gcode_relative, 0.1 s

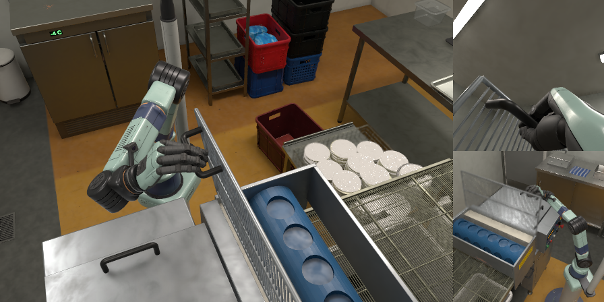R 343 364 1422, -42 91 -3, 9 8 99, 0, tips 16 43 124, 22 50 126, 7 45 124, -12 57 121, -27 62 109. Camera 814 624 2005, -63 -27 -73, -39 92 -1

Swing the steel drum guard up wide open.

G91 G1 X1.0 Y-1.5 Z-0.2 A0.3 B0.2 C0.0 S0.0
